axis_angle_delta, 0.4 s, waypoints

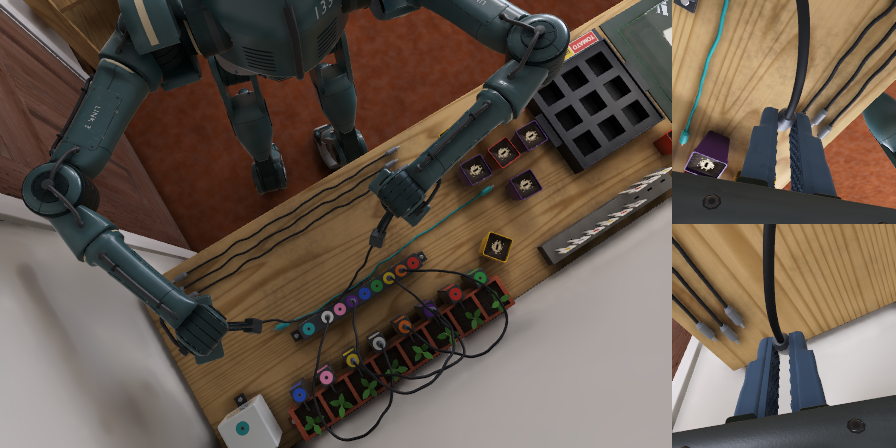R 550 -340 152, -2 -25 -97, 100 -7 0, 10. L 440 108 161, -10 18 -98, -88 -48 0, 11. Base. Camera 563 -92 1040, -13 7 -99, 34 94 2

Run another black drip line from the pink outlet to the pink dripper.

right position: 4.8 3.9 5.6; rotation: 0.90 -0.15 -0.41 24.2; gripper: 0.0
left position: 4.5 -4.1 5.9; rotation: -0.76 -0.50 0.41 26.0; gripper: 0.0
